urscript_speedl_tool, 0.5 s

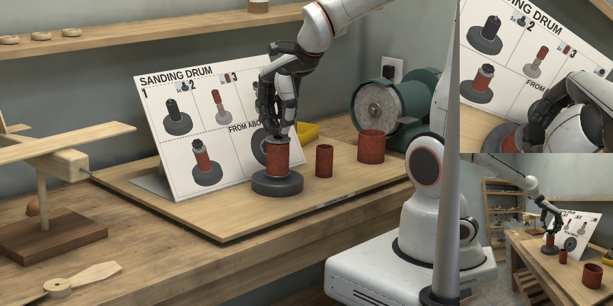R 108 482 1684, -1 100 -1, -48 0 88, 33, tips 21 40 176, 30 94 178, 6 95 177, -18 91 173, -39 94 156. Base. Camera 660, 0 31 95, 100 0 0

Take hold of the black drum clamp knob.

speedl(in_tool([-0.001, 0.005, 0.000, 0.01, -0.01, 0.96]), a=5)
rq_move(220)
set_thumb([0.000, 0.000, 0.000])
set_index([0.000, 0.000, 0.000])
set_middle([0.000, 0.000, 0.000])
set_ring([0.000, 0.000, 0.000])
set_little([0.000, 0.000, 0.000])
set_base([0.000, 0.000, 0.000])
